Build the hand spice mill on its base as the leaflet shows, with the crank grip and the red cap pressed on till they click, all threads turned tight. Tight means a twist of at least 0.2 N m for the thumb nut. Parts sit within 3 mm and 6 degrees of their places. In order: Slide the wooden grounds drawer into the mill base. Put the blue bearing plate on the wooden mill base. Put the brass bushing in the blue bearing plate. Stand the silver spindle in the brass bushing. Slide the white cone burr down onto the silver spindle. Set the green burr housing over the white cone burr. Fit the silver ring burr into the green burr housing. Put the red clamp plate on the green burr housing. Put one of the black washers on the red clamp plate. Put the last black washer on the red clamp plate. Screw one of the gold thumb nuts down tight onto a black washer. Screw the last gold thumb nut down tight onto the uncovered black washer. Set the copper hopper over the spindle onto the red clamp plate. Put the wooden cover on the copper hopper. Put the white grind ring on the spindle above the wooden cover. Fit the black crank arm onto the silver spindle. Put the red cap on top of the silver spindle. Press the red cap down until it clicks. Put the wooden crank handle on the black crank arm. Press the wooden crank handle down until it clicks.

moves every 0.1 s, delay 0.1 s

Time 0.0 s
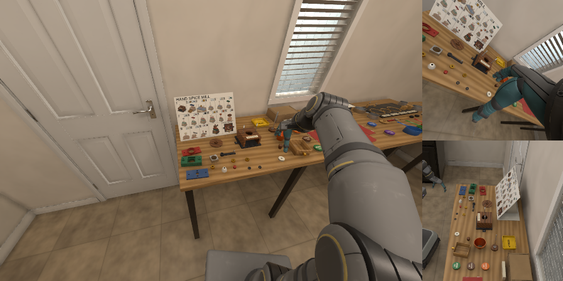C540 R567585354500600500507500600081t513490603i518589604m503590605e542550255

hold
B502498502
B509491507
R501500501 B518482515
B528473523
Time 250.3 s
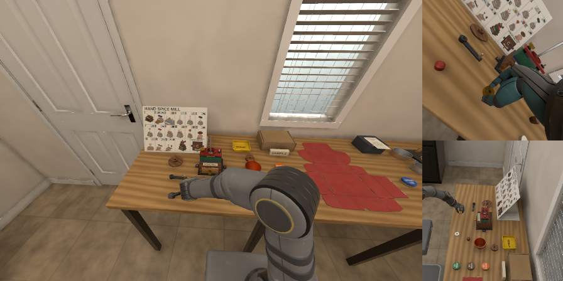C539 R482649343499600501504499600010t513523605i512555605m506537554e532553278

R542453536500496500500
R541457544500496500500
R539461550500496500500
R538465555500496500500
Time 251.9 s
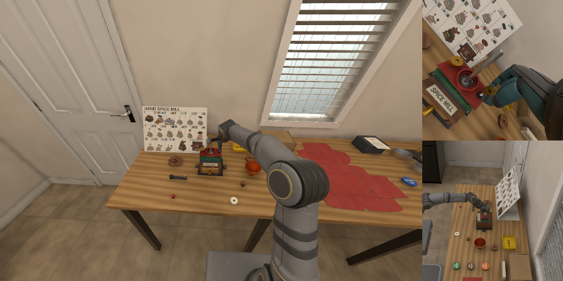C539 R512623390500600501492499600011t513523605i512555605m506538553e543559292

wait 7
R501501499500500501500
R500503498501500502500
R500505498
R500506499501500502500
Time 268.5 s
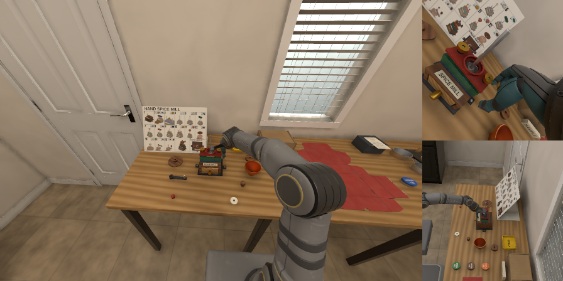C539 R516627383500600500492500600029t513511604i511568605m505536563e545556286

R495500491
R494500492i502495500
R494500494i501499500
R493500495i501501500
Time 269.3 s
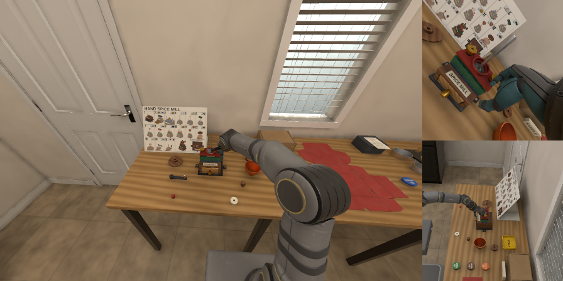C539 R513627379500600500492500600026t513511604i513564605m505536563e543554284

R492500503i500505501
R493500505
R494500507i500506501
R496500508i500506500
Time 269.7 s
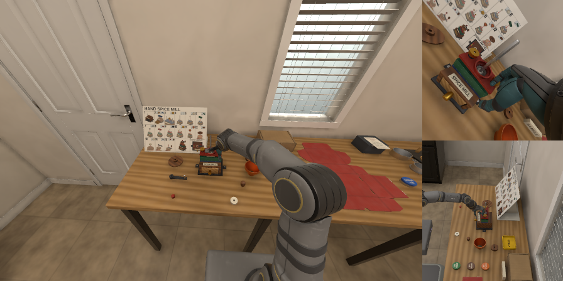C539 R510627380500600500492500600027t513511604i513565606m505536563e543555285

R497500509i500507500e503505509
R499500510i499508500
R500500510i499509500
R502500511i499511500
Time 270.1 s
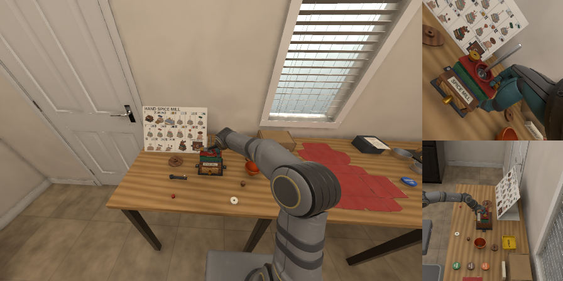C539 R509627382500600500492500600026t513511604i514563605m505536563e543556287

R504500511
R506499511i498513499
R501500500500500500500i497514499
hold
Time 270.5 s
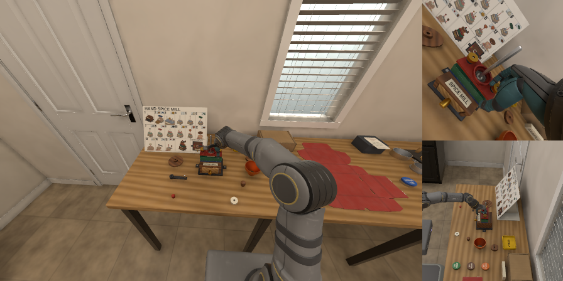C539 R509627384500600500491500600026t513511604i514563605m505536563e544557289

Ri497515499
Ri497512499
hold
hold
R502493502t500498500i498512499
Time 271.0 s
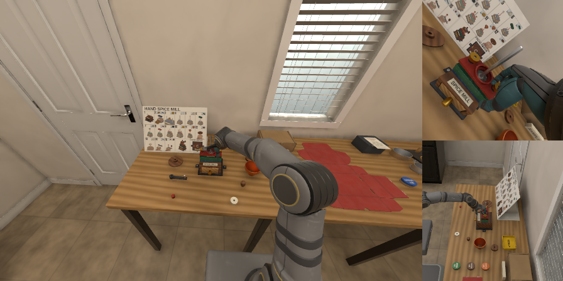C539 R508627383500600500491500600029t513511604i512569605m505536563e543556288

R501487502500500501500
R503483504499499507500i499512499
R505485504498498513500i500501500
R510488506498496519500i502492501
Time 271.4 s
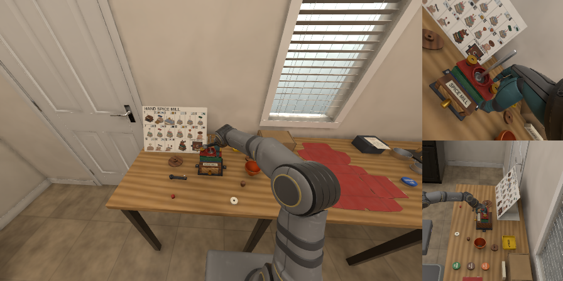C539 R508624383498600499491500600036t513510604i511580604m505536563e544556288

R514492509497495523500i502491501
R517494511497494525500i501493501
R518496512497494527500
R519498512496494527500
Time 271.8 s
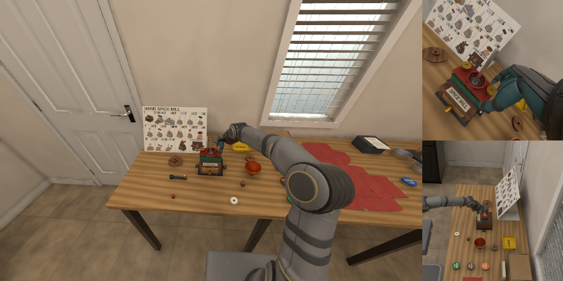C539 R511621385475597495485501599032t513509604i513571606m505536563e552558289

R519499512496494527500
R519500512495494527500
R519501512495494527500
R518503512494494527500
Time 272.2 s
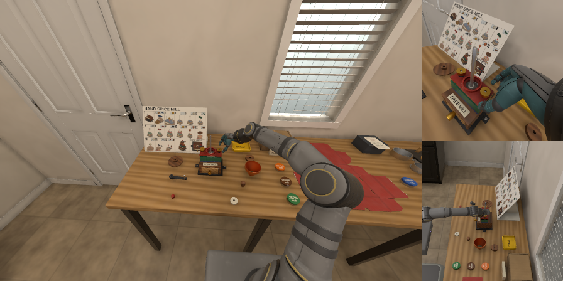C539 R515621388450586489479501598031t513509604i513570606m505536563e565566294

R518504512494494527500
R516506512493494527500
R515508512493494526500
R509511510492494526500
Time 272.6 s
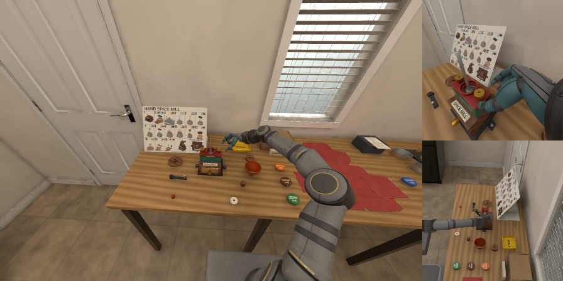C539 R520621392430568480473500596031t513509604i513570606m505536563e576579300

R504514508492494525500
R497514504491494525500
R493512501492494523500
R493508499494496517500
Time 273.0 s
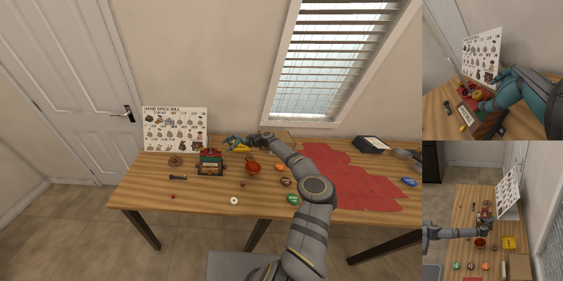C539 R520625394416545470466501594031t513509604i513570606m505536563e578593306

hold
hold
hold
hold
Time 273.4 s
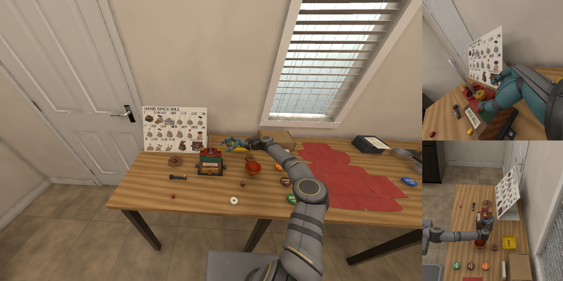C539 R518626393413534466464500593031t513509604i513570606m505536563e578600308

hold
hold
hold
R500500500
R499500500
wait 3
R500500499
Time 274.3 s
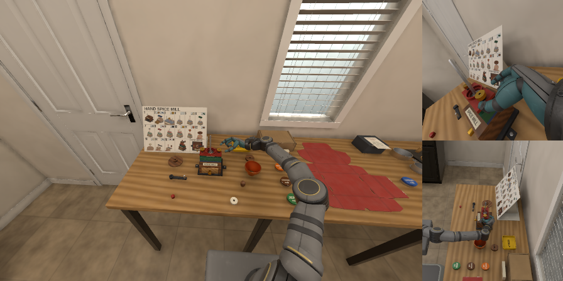C539 R518626393412534466464500593031t513509604i513570606m505536563e578600308

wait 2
R496500497t500502500i500498500
R492502495t500504500i500496500
R488503493
R487504493t500504500i500495500
R488504494t500504500i500494500
